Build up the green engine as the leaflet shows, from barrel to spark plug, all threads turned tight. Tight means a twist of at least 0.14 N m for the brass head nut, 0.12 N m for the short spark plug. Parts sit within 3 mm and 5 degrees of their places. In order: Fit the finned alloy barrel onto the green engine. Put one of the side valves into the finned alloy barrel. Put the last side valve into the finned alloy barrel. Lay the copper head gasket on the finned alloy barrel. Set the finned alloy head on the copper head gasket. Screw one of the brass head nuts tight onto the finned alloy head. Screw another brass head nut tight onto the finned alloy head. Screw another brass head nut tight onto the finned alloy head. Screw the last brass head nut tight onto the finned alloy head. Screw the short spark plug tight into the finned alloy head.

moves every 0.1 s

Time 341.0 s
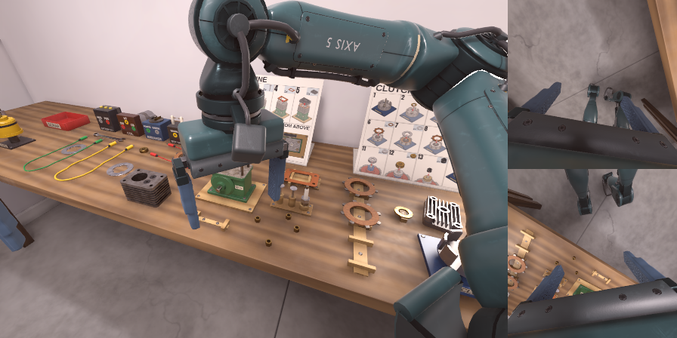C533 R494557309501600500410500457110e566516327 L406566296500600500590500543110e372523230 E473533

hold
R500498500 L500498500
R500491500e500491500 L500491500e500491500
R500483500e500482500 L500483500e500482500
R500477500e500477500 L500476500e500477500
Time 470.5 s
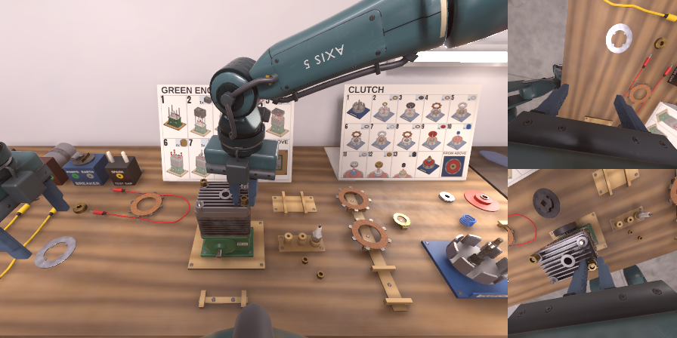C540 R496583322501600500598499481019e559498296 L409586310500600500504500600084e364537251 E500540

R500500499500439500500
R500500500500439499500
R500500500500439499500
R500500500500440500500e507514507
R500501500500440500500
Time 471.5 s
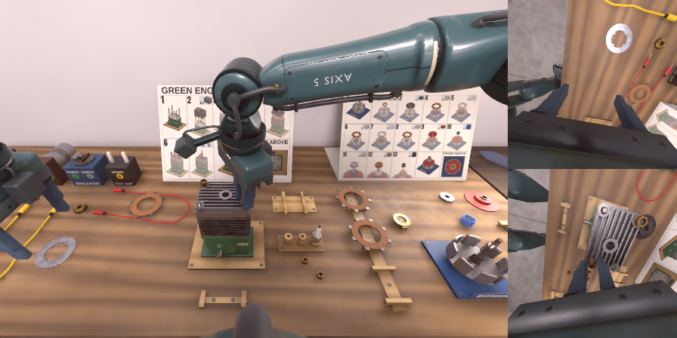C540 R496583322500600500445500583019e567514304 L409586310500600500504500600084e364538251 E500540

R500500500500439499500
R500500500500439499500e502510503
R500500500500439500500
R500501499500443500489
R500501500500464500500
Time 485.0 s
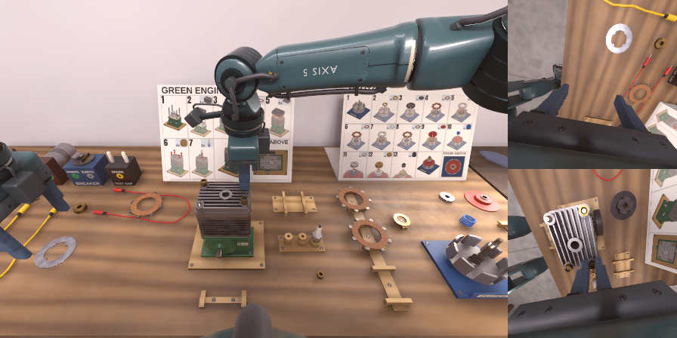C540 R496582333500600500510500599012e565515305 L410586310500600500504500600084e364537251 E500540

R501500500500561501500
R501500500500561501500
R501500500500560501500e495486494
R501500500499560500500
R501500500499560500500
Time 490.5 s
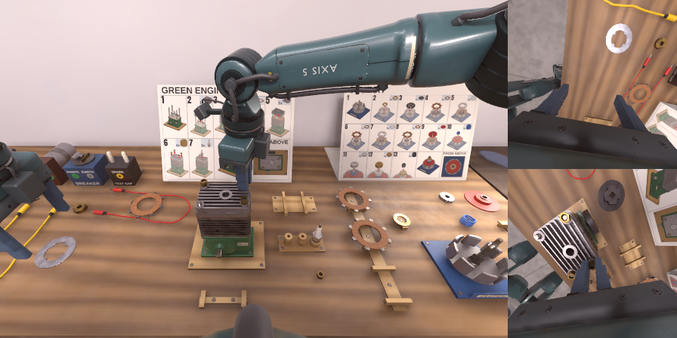C540 R496583333500600500532500595012e564514304 L410586310500600500504500600084e364537251 E500540

R501500499499561501500e495486494
R501500499500561501500
R501500499500561500500
R501500499499562500500
R501500499499561501500
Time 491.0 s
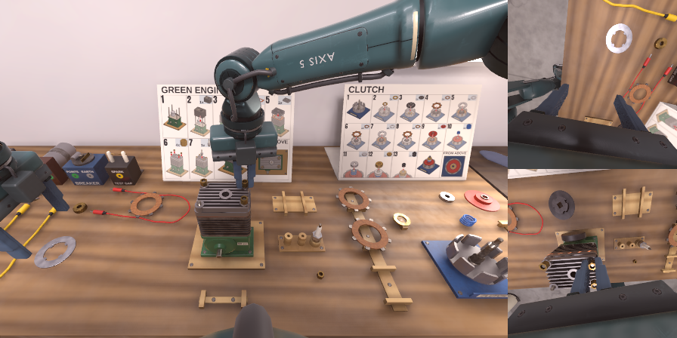C540 R496583333500600500600500501012e561506301 L409586310500600500504500600084e364537251 E500540

R501500499499561501500e491484492
R501500499499561501500
R501500499500561500500
R500500499500561501500
R500500499500557501500
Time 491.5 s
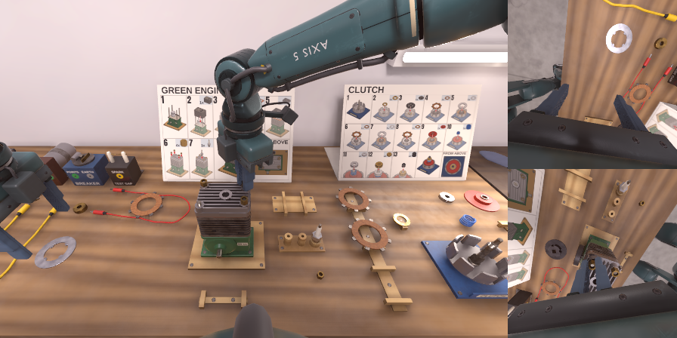C540 R496583333500600500545500410012e555499297 L409586310500600500504500600084e364537251 E500540

R500500499500536500500
R500500499500514500500
hold
hold
R500500499500483500510
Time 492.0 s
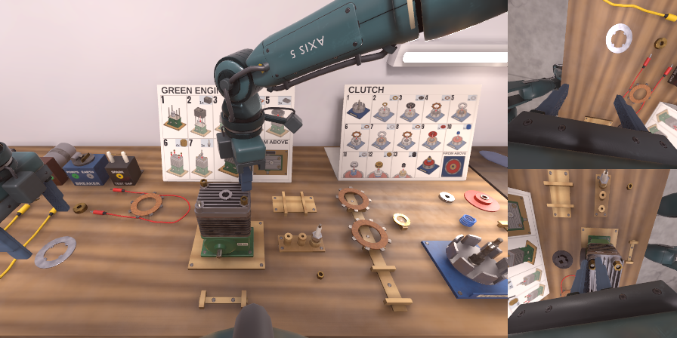C540 R496583333500600500526500403013e553497295 L409586310500600500504500600084e364537251 E500540

R500500499500465500507
R500500500500451500500
R500500501500443500500
R500500501500440499500e510513508
R500500500500439499500
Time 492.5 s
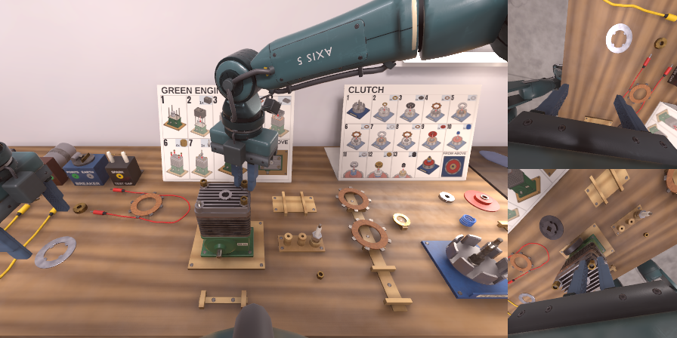C540 R496583333500600500590500456019e558503299 L409586310500600500504500600084e364537251 E500540

R500500500500439500500
R500501500500439500500
R500501500501439500500
R500500500501439500500
R500500500500439499500e505511504
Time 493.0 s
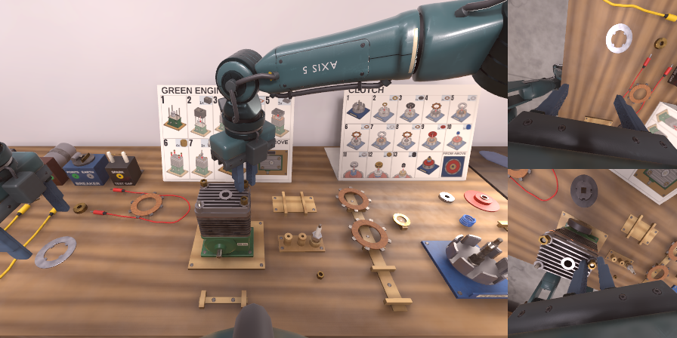C540 R496583333500600500571500570019e563511303 L409586310500600500504500600084e364537251 E500540

R500500500500439499500
R500500500500439500500
R500500500500439500500
R500500500500439500500e503509503
R500500500500439499500
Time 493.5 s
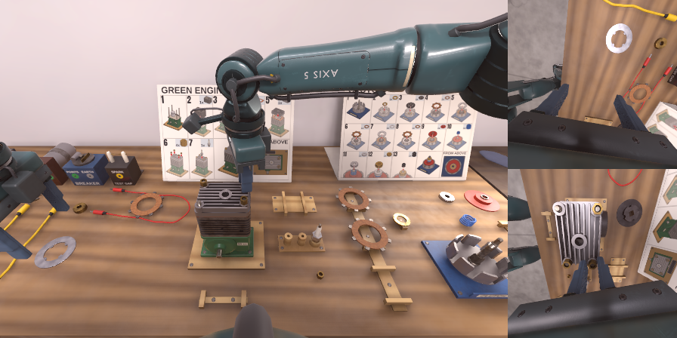C540 R496583333500600500467500595019e565517305 L409586310500600500504500600084e364537251 E500540

R500500500501439500500
R500501500500439500500
R500500500500439500500
R500500500500439499500
R500500500501439499500e502505501
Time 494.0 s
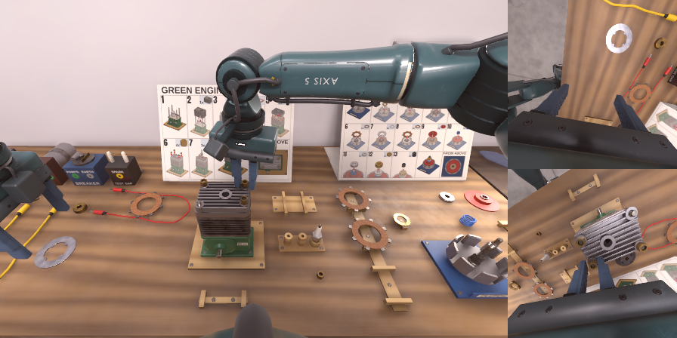C540 R496583333500600500401500512019e567523307 L409586310500600500504500600084e364537251 E500540

R500500500500438500500
R499500500500439500500
R500500500500444500489
R500500500500464500500
R500500500500491500500
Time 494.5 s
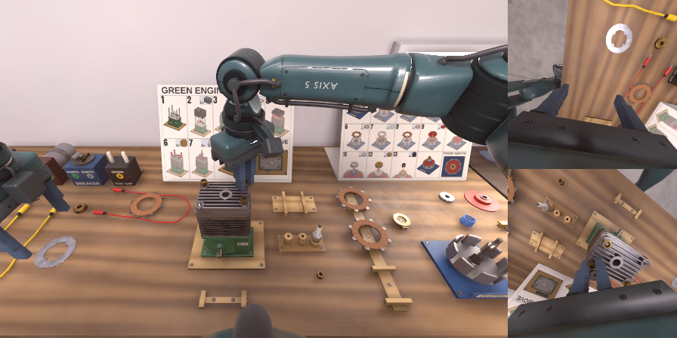C540 R496583333499600500427499432013e567526308 L409586310500600500504500600084e364537251 E500540

R500501500500523500500
R500501500500547500500e499491498
R500501500500558500495
R500501500500561500500
R501501500500561500500
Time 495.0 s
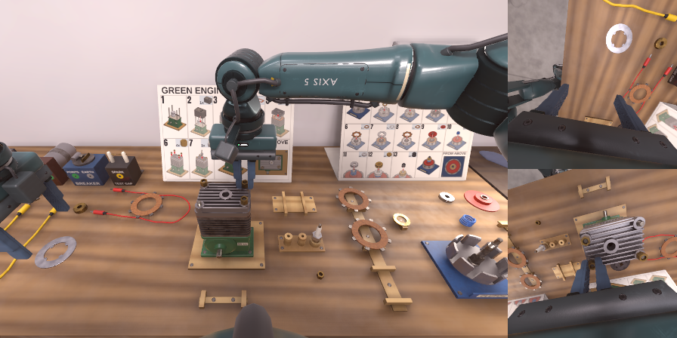C540 R496583333500600500401500515012e566523307 L409586310500600500504500600084e364537251 E500540

R501501500500561500500e499490497
R501501500499561501500
R501501500499562501500
R501501500500561501500
R501501500500561500500e497487496
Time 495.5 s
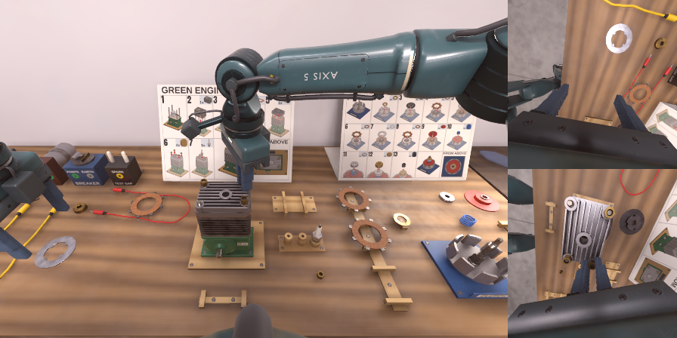C540 R496583333500600500470500595012e566518306 L409586310500600500504500600084e364537251 E500540

R501501500500562500500
R501501499500561500500
R501501499500561501500
R501501499500561501500e496487495
R501501499499561500500
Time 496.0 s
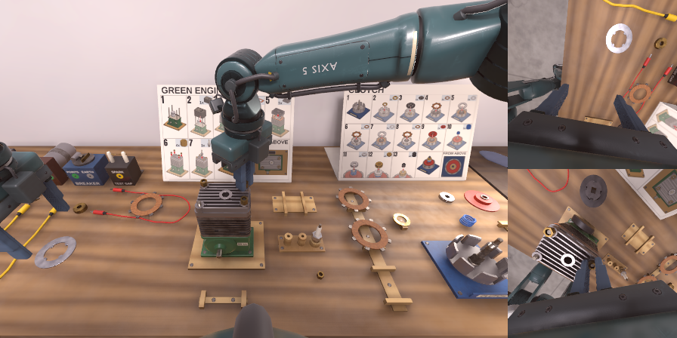C540 R496583333500600501573500568012e563512303 L409586310500600500504500600084e364537251 E500540

R501501499499561500500
R501501499499561501500e493485493
R501501499499561501500
R501501499499561500500
R501501499499562500500
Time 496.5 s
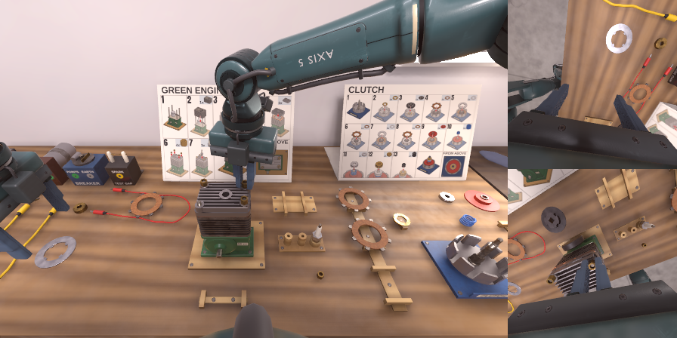C540 R496583333500600500597500474012e559504300 L410586310500600500504500600084e364537251 E500540

R501500499499561500500
R501500499500557501500
R500500499500536501500
R500500499500514500500
hold
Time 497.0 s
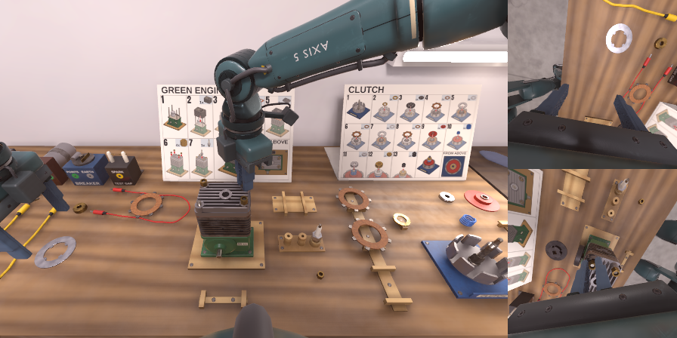C540 R496583333500600500551500414012e556499297 L409586310500600500504500600084e364537251 E500540

hold
R500500499500491500510
R500500499500480500507
R500500500500463500500
R500500501500448499500
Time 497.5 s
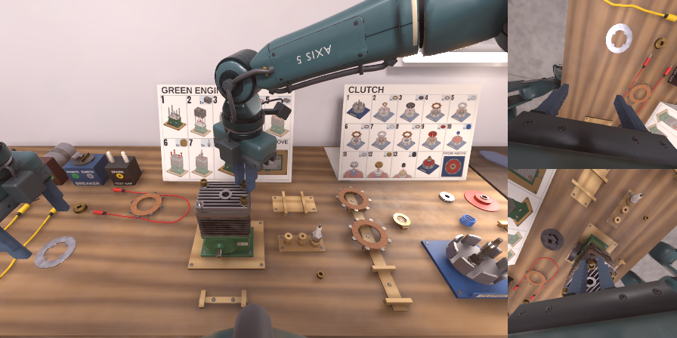C540 R496583333500600500580500440019e558501298 L409586310500600500504500600084e364537251 E500540

R500500500500440499500e508512507
R500500500500439500500
R500500500500439500500
R500501500500439500500
R500500501501439500500
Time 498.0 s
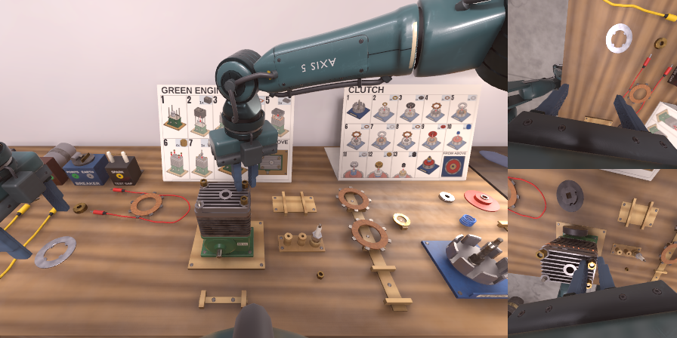C540 R496583333500600500593500536019e562509302 L409586310500600500504500600084e364537251 E500540

R500500500501439500500
R500500500500439499500e504510504
R500500500500439499500
R499500500500439500500
R500501500500439500500
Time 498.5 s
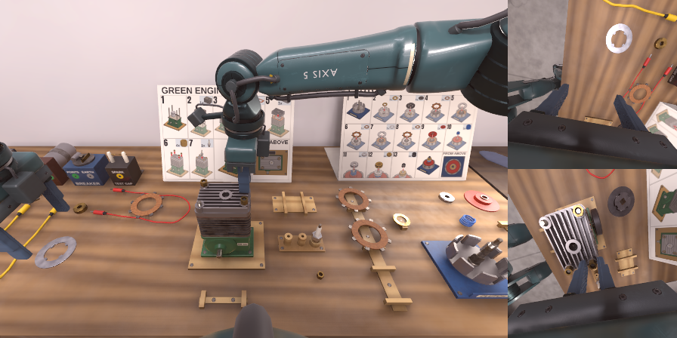C540 R496583333500600500508500600019e565516305 L409586310500600500504500600084e364537251 E500540

R500500500500439500500
R500500500501439500500e502507502
R500500500501439499500
R500500500500439499500
R500500500500439500500
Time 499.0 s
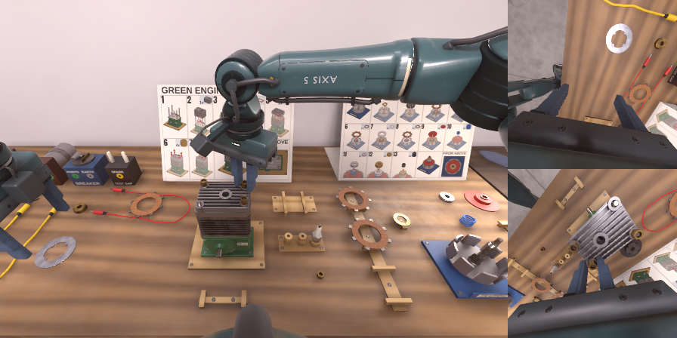C540 R496583333500600500414500551019e566521306 L409586310500600500504500600084e364537251 E500540

R501500500500444500489
R500500499500464500500
R500500500500491500500
R501500500500522500500
R501500500500544500500e498491498
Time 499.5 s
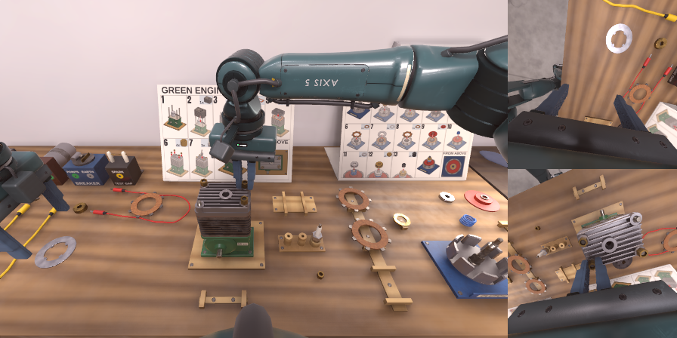C540 R496583333499600500401499513012e567523307 L410586310500600500504500600084e364537251 E500540

R501500500500555500495
R501500500500559500500
R501500500499560500500
R501500500499559500500e498488496
R501500500500559500500
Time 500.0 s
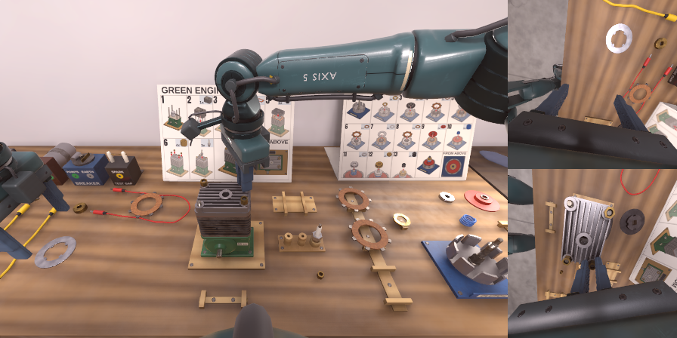C540 R496583333500600500470500595012e565518306 L410586310500600500504500600084e364537251 E500540

R502500500500559500500
R502500499500559500500
R502500499500559500500
R502500499500559500500e496486495
R501500499500559500500
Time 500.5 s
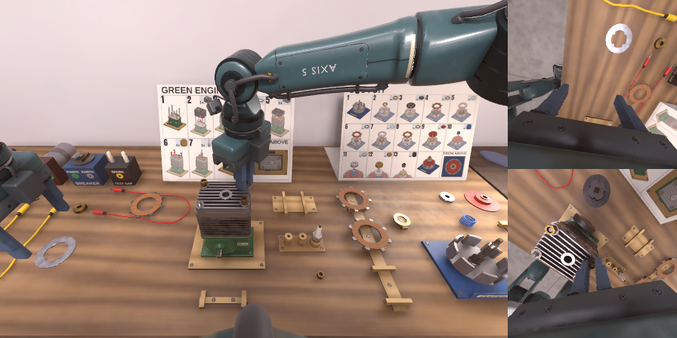C540 R496583333500600500560500580012e564513304 L410586310500600500504500600084e364537251 E500540

R501500499500559500500
R501500499500559501500e495486494
R501500499500559501500
R501500499499555501500
R501500499499536500500
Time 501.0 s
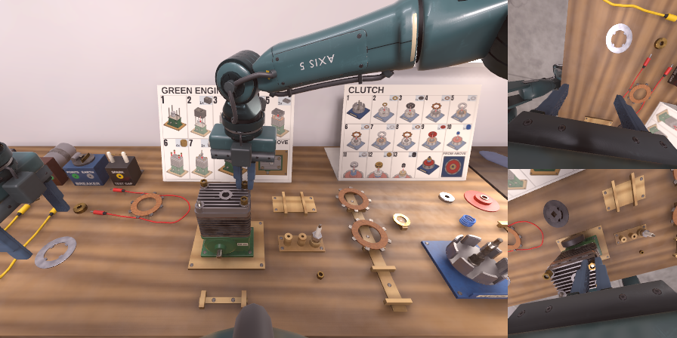C540 R496583333500600500599501489012e561506301 L410586310500600500504500600084e364537251 E500540

hold
R501500499500504500500
hold
hold
R501500499500502500510
R501500499500501500507
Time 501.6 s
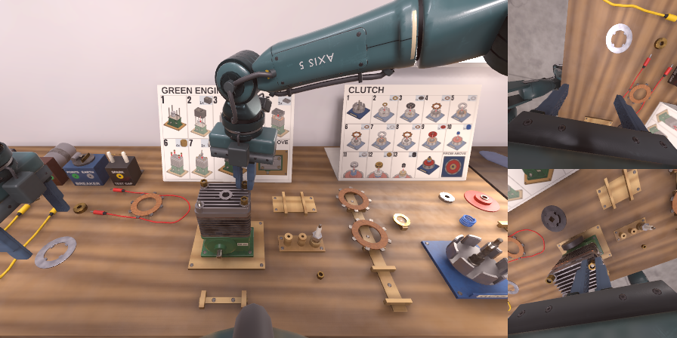C540 R496584333500600500597500477017e560506301 L410586310500600500504500600084e364537251 E500540

hold
hold
R500498500
R501490499
R505481496500497500510
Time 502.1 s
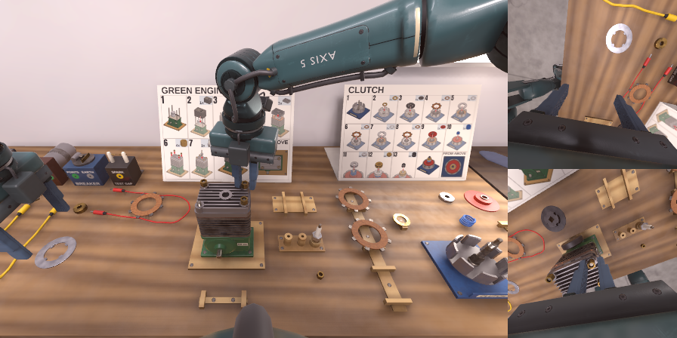C540 R497582333500600500597500476019e561505300 L409586310500600500504500600084e364538251 E500540

R520480488500487500505
R535485479500478500500
R544493474500474500500e547493484
R545501472499472499500e547498483
R542515474499469499500e544508488
